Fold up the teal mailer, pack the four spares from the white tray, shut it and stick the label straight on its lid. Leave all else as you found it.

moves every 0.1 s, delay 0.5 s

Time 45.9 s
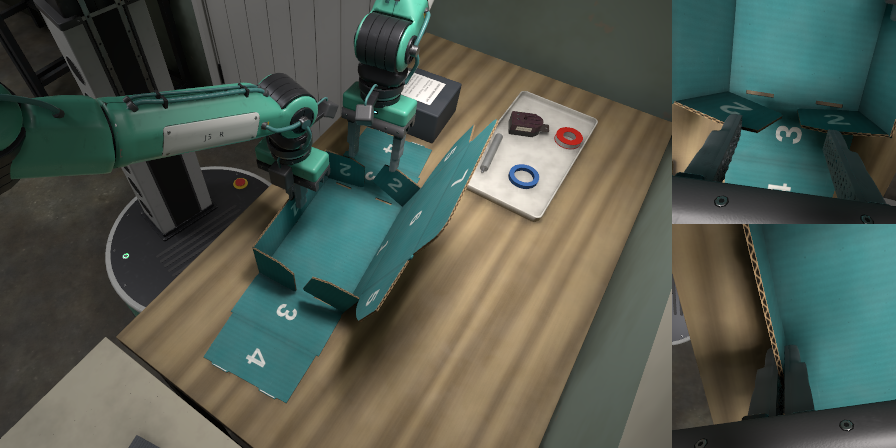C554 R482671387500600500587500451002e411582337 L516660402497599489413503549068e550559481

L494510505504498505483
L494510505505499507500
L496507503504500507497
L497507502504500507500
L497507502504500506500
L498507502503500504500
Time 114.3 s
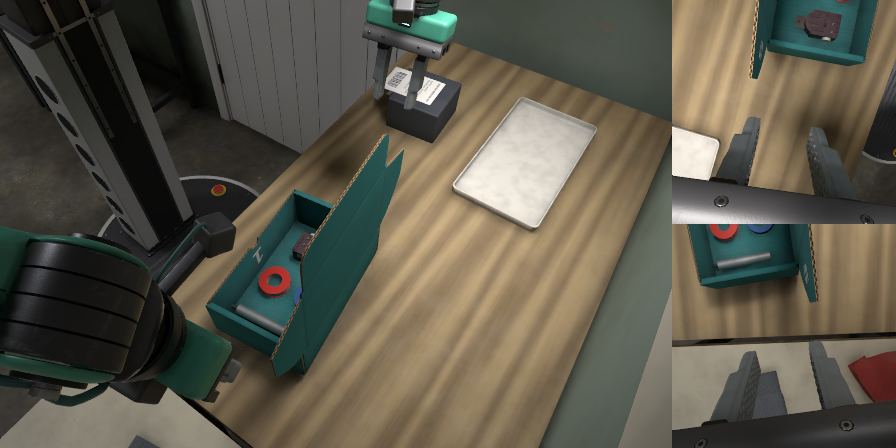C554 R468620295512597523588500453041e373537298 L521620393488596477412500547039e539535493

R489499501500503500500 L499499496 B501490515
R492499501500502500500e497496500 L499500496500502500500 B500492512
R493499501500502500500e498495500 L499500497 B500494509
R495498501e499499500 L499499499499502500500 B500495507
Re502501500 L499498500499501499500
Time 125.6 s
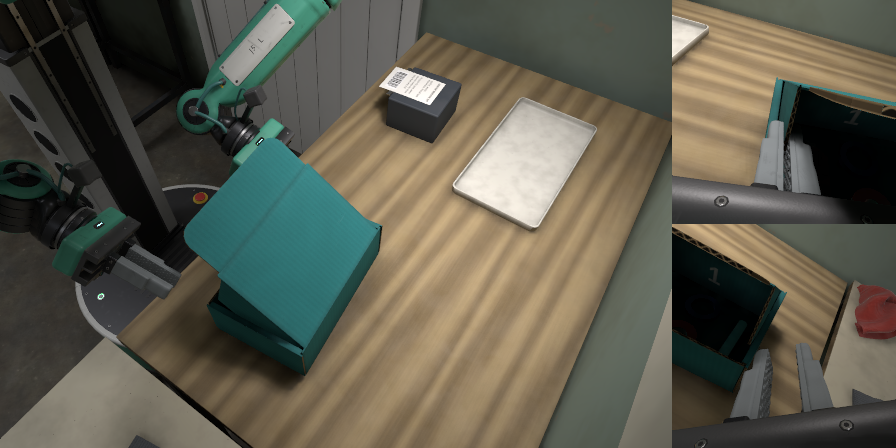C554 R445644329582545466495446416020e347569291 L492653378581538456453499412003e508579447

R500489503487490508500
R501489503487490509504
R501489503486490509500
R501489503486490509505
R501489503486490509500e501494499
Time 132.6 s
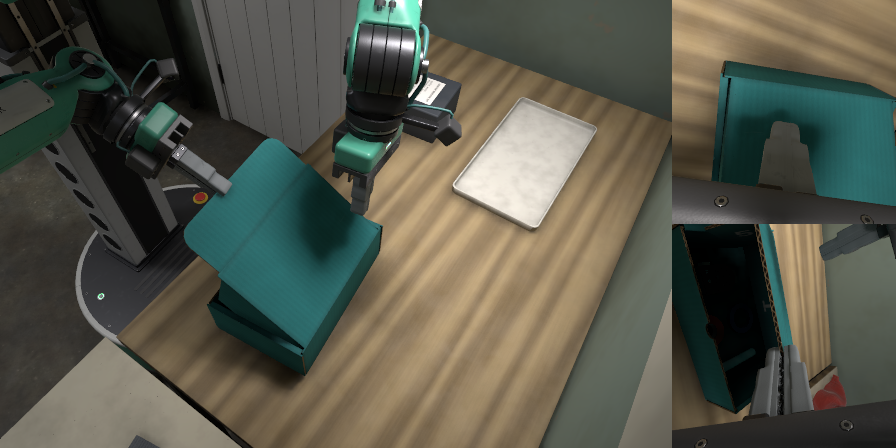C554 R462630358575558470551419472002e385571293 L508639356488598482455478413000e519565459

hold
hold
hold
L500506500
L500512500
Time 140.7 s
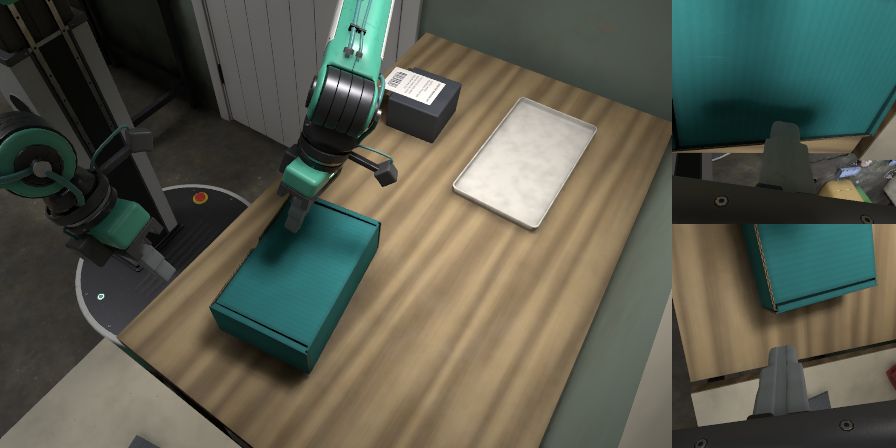C554 R445638330535593493582466454000e353552286 L484650361466592480460467415000e515578462

Le502497504
hold
hold
R499499501
hold
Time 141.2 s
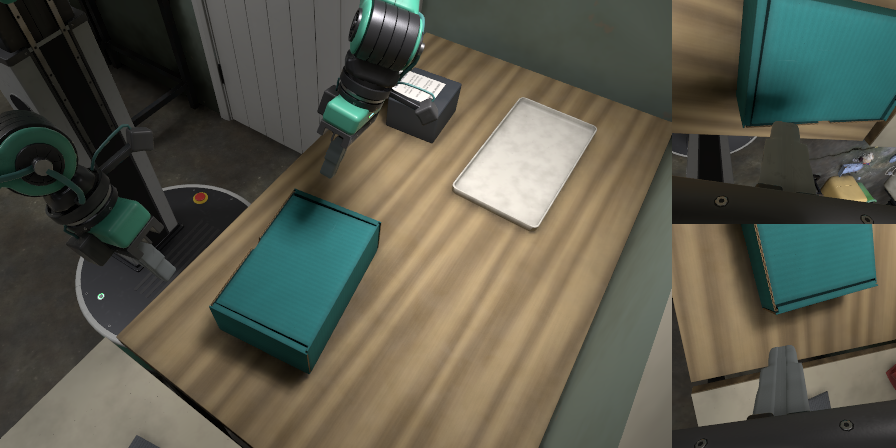C554 R445638330535593493582466454000e353552286 L498639378466592480460467415000e522571480

R499499502
hold
hold
hold
L500499502
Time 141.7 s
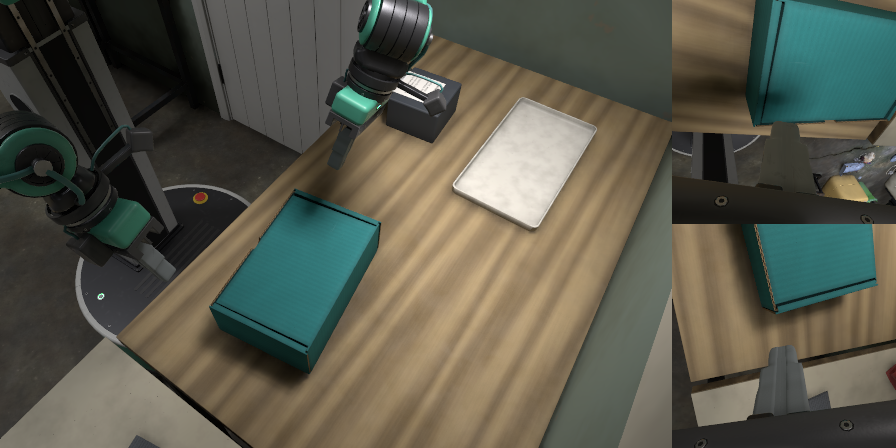C554 R445638330535593493582466454000e353552286 L499638379466592480460467415000e522570481

R500499502 L501499502 B500499501
R501499503 B499498501
R501499503 L502499502 B498497501
R501499502 L502499502 B498496502
R501499503 L502499502500501499500 B498495503
R503499503500501500500 L503500502 B498494503
R503499504 L504500502 B498493503
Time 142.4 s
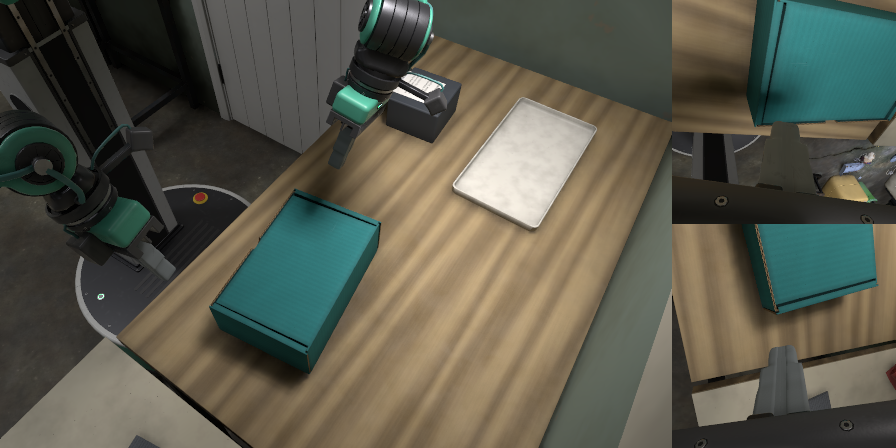C554 R445638331535593493582466454000e353552286 L500638379466592480460467415000e522570482

R503499504500501500500 L505499503 B497493503
R503499505 L505499503500501500500 B496492503
R503499505 L505499503 B496491504
R504499505500501500500 L505499503500501500500 B496491505
R505500505 L506499503 B496490505
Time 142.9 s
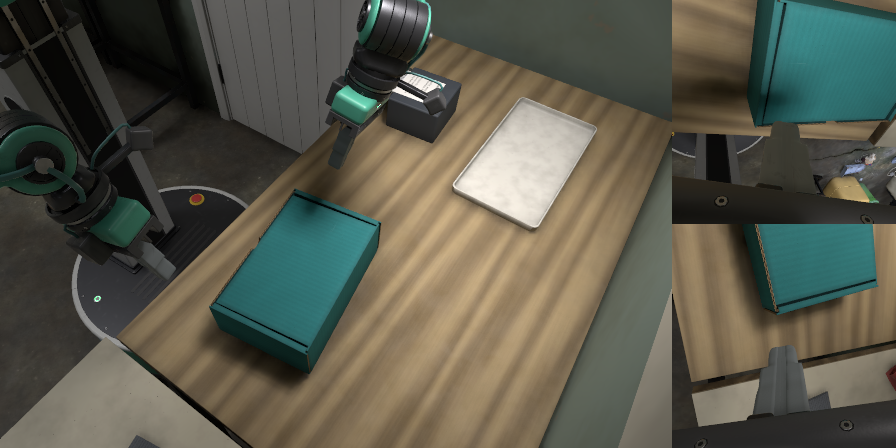C554 R445638330535593493582466454000e354553284 L500638379467592480460467415000e520570482

R505499506500501500500 L507499503500501500500 B496489505
R505499506 L507499504500501500500 B496489506
R505499505500502500500 L507499503500502500500 B495488506
R506499506 L508500504 B494487506
R505499507499501500500 L507499504500501500500 B494487506
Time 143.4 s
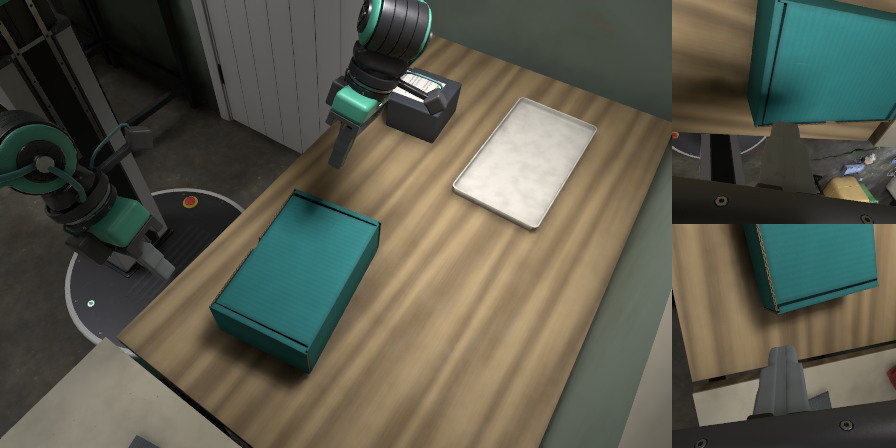C554 R445638331535593493582466454000e356554281 L500638379467592481460467415000e515570482

R505499507500501500500 L508499504500501500500 B495487506
R507499507500502500500 L509499504499502500500 B494486507
R508500506 L510499504 B494486507
R507499507500501500500 L509499504500501500500 B494485507
R506499507500501499500 L509499504 B494485507
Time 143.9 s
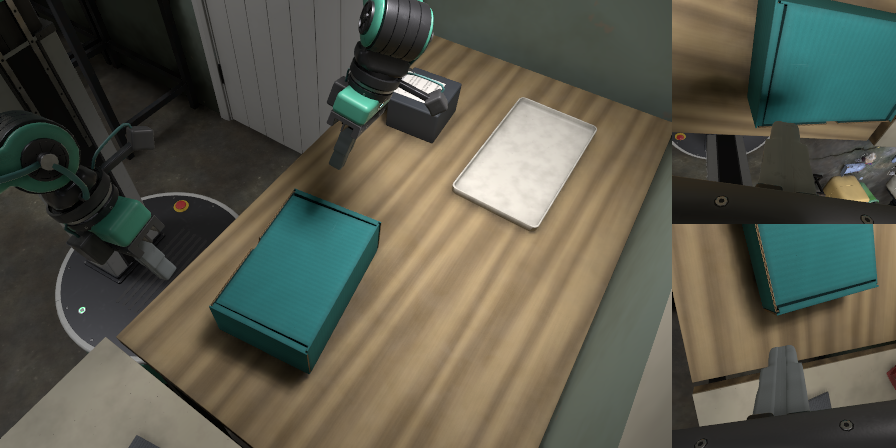C554 R445638331535594493582466454000e359555277 L500638380466592481460467415000e509569481

R507499507500502499500 L509500504500502499500 B494484508
R507499508500502500500e517500504 L510499504 B493484508
R507499507 L511499504500502500500 B493484507
R507499507500501500500 L510499505 B493485507
R507499507500502500500 L509499505500501500500 B494484508
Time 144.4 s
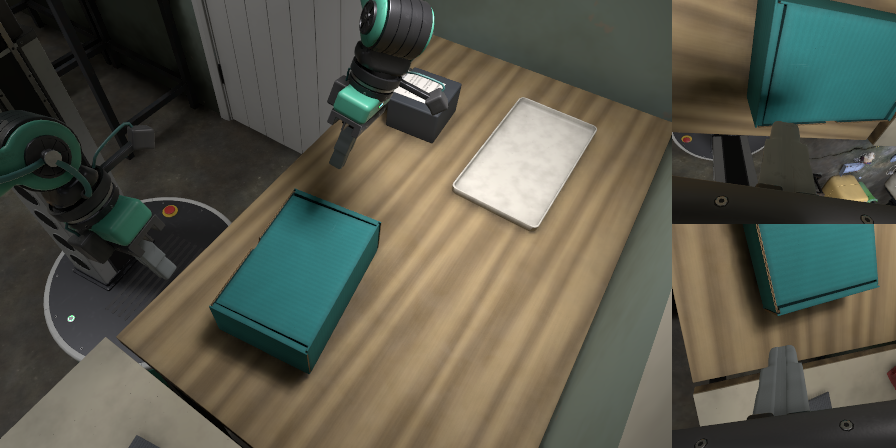C554 R445638331535594492582466454000e363557273 L500638380466592480460467415000e502569480

R508499508500502500500 L510499504500502500500 B494484508
R507499508 L510499504 B494484508
R507500506500502500500 L510499504500501500500 B493484508
R507499507 L510499505500502499500 B493484508
R506499507500501500500 L509499504 B493485507
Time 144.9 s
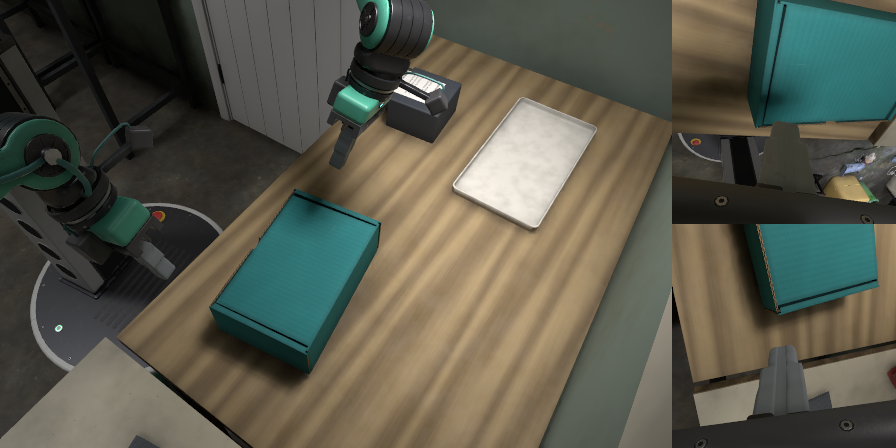C554 R445638331535593492582466454000e366558269 L500638380466592480459467415000e493569478

R507499507500501500500 L509499503500501500500 B494485507
R508499507500502500500 L510500504500501500500 B494484507
R507499506 L509499503500502500500 B494485507
R506499507500501500500 L508499503 B494486507
R506499507500502500500 L508499504500501500500 B494486507
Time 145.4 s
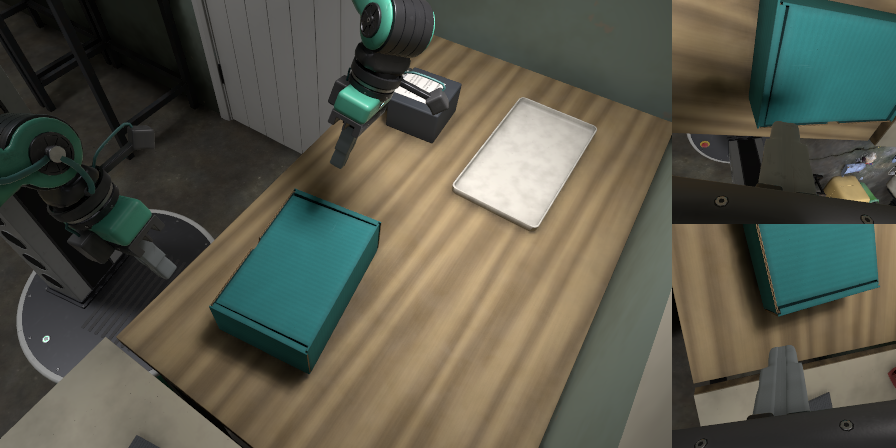C554 R445638331535594492582466454000e370559265 L500638380466592481459467415000e485568476

R506499507 L509499505500501500500 B494486507
R505499506499501499500 L508499504500502500500 B495487507
R505499505499501499500 L507499503 B495487506
R506500506500501500500 L507499503500501499500 B495488506
R505499505 L507499503500501499500 B495489505
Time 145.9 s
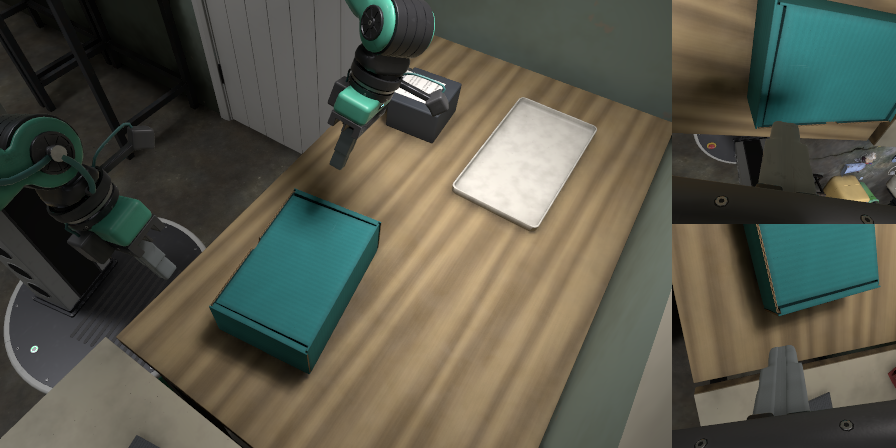C554 R445638331534594493582466454000e373561263 L500638380466592481459467415000e477568472

R504499505500501500500 L506499503e501497494 B495489505
R504499505500502500500 L506499503500501500500 B496489505
R504499504 L505499502500501500500 B496490505
R504499504 L505499502500501500500 B496492504
R503499504500501500500 L504499503500501500500 B497492504
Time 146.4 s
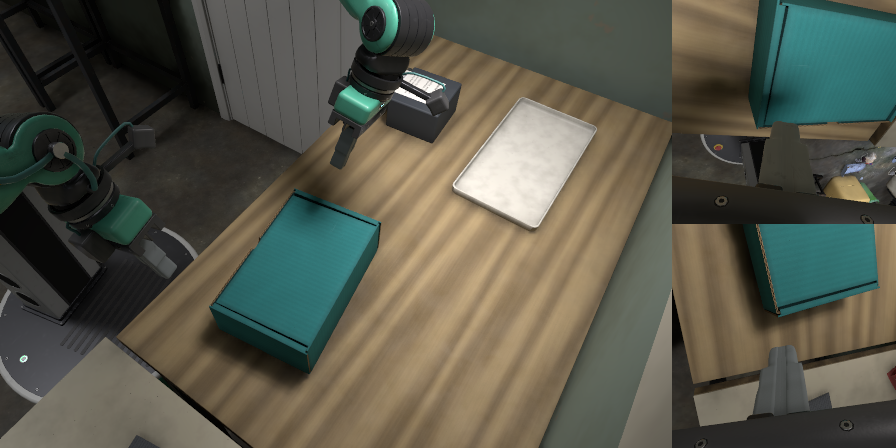C554 R445638332535593492582466454000e376562261 L500638380466592481459467415000e470568468

R502499504 L503499503 B497493504
R502499503 L504500502 B497493503
R502499503 L503499502 B498494502
R502499503 L502498502500501500500 B498495502
R502500502500501500500 L502499501 B498496502
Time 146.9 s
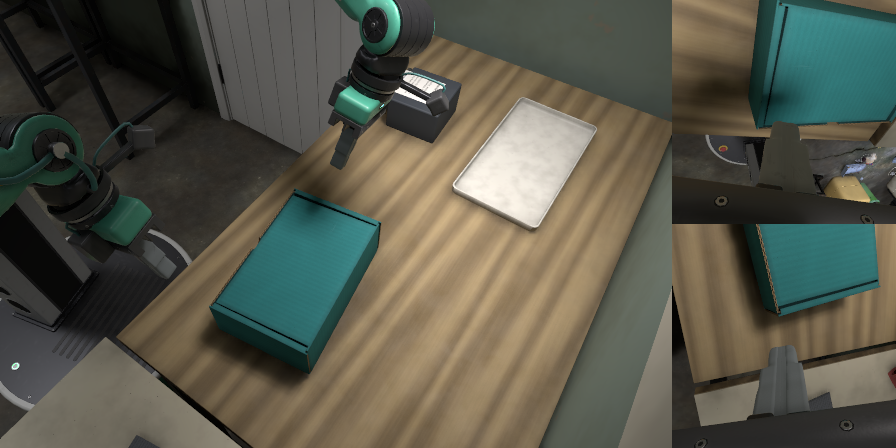C554 R445638332535593492582466454000e378563259 L500638380466592481459467415000e465567465

L501500501 B499497502
B499498501
R500499501 L500499501
hold
hold
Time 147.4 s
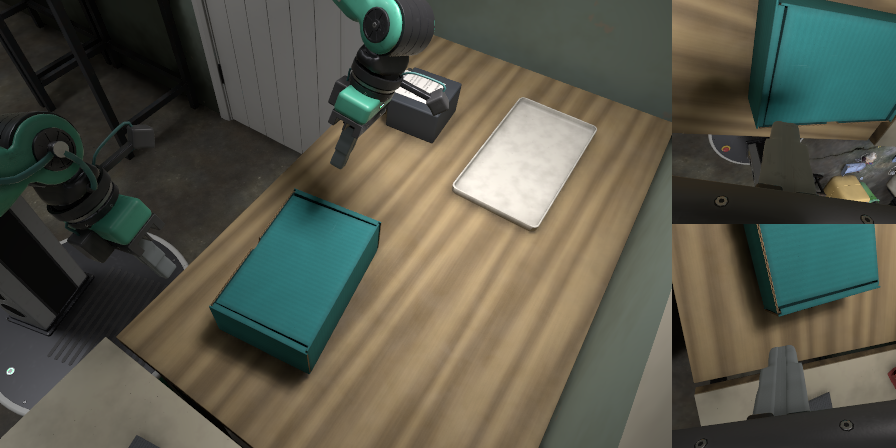C554 R445638332535593492582466454000e379563259 L500638380466592481459467415000e462567463

hold
L502499513499505493500
L506499525499510487500
L508498531499511485500
L507498529499511485500
L508499528499511485500
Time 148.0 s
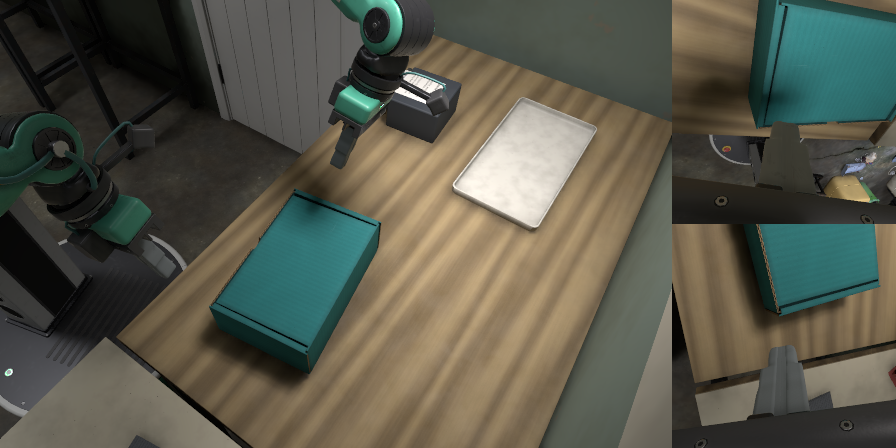C554 R445638332534594492582466454000e379563258 L500638380466592481459467415000e461567462

L508499528499511485500e495492529
L508498528499512484500e494492529
L507497528499512484500e492493530
L506499528499511485500
L507499528499511485500
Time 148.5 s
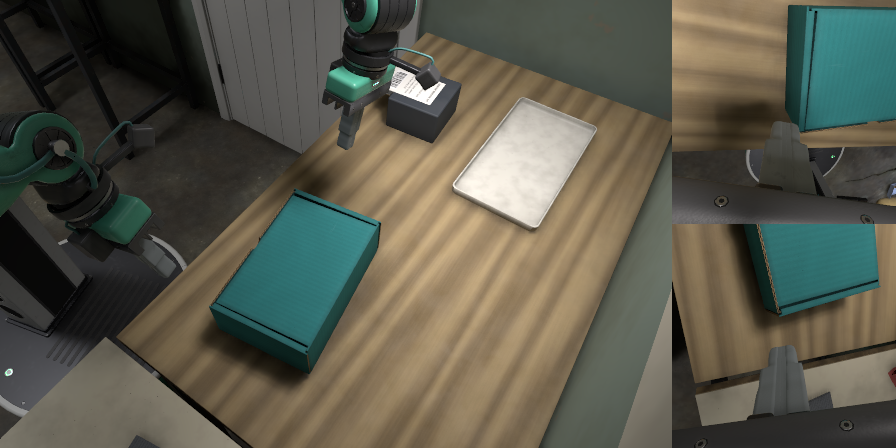C554 R445638332535594492582466454000e379563258 L503638390481597483443475422000e460564475

L507499528499511485500
L507498527499511485500
L507498527499511485500
L506498527498511485500
L505499527498511485500
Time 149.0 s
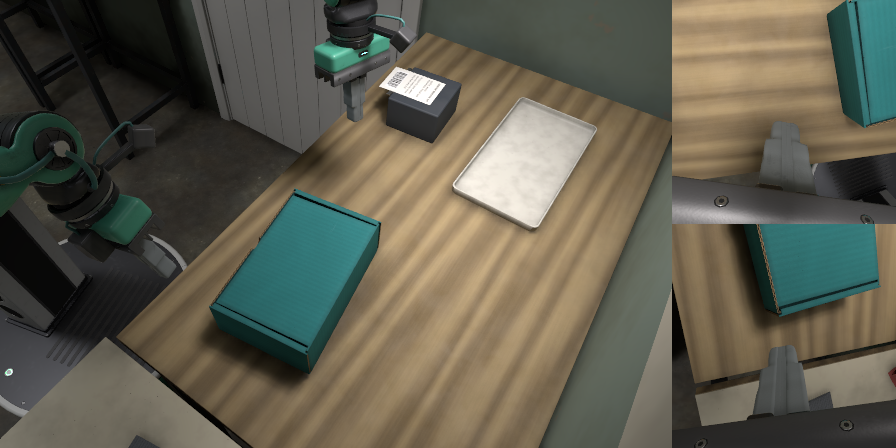C554 R445638332534594492582466454000e379563258 L508638407508598483421496439000e456560493

L505498527499511485508e483495525
L506498527499511484500
L506498526499511484509
L504499526499511485500
L505498526499511485510
